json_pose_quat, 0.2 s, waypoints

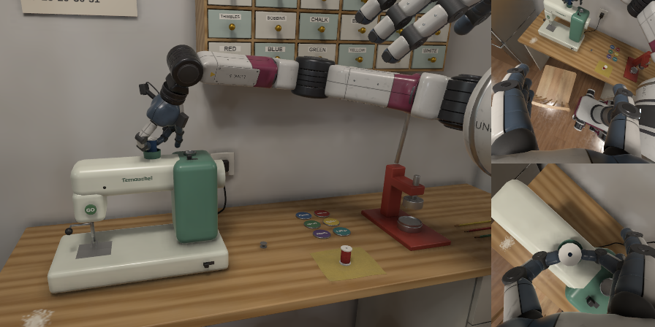R 688 -572 308, 33 -38 -86, -69 -72 6, 23, tips 0 -25 129, 23 78 145, 0 16 130, -23 78 145. L 431 52 577, 21 -70 -68, -93 -35 8, 126, tips 0 76 145, 23 -74 147, 0 -74 147, -23 -74 147. Camera 716 391 555, -26 -92 -30, -96 27 1
{"right": {"position": [0.688, -0.572, 0.308], "rotation": [0.123, 0.899, -0.352, 0.231], "gripper": 0.023, "thumb": [0.000, -0.025, 0.129], "index": [0.023, 0.078, 0.145], "middle": [0.000, 0.016, 0.130], "ring": [-0.023, 0.078, 0.145]}, "left": {"position": [0.431, 0.052, 0.577], "rotation": [0.256, 0.762, -0.509, 0.307], "gripper": 0.126, "thumb": [0.000, 0.076, 0.145], "index": [0.023, -0.074, 0.147], "middle": [0.000, -0.074, 0.147], "ring": [-0.023, -0.074, 0.147]}}

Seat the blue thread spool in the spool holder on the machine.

{"right": {"position": [0.688, -0.572, 0.306], "rotation": [0.123, 0.899, -0.351, 0.230], "gripper": 0.008, "thumb": [0.000, -0.017, 0.125], "index": [0.023, 0.077, 0.146], "middle": [0.000, 0.006, 0.126]}}
